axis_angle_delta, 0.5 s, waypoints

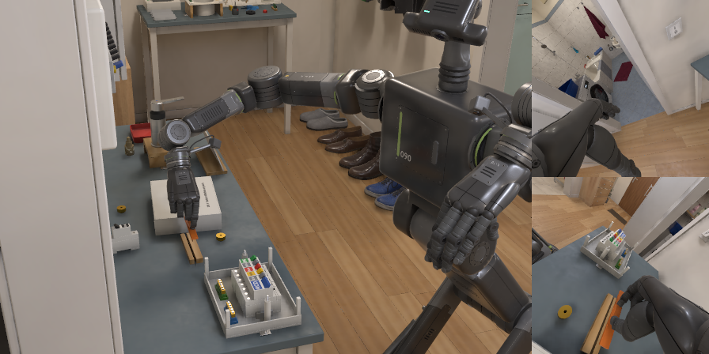R 461 -381 85, 0 0 -100, 26 97 0, 8, tips 16 31 123, 15 64 124, 6 44 63, -10 42 56, -22 42 51. L 409 444 447, 0 0 -100, -100 0 0, 96, tips 15 12 123, 21 -106 124, 4 -106 125, -13 -107 122, -28 -104 102. Base. Camera 1104 1034 991, -47 -76 -45, -86 52 1

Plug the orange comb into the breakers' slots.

right position: -2.3 9.0 5.4; rotation: 0.25 0.28 0.93 0.7; gripper: 0.0; thumb: 0.2 1.9 -0.6; index: 0.3 -1.9 -0.7; middle: 0.0 0.0 0.0; ring: 0.0 0.0 0.0; little: 0.0 0.0 0.0
left position: 0.0 0.0 0.0; rotation: -0.89 0.46 0.02 0.1
base: 0.0 0.0 0.0
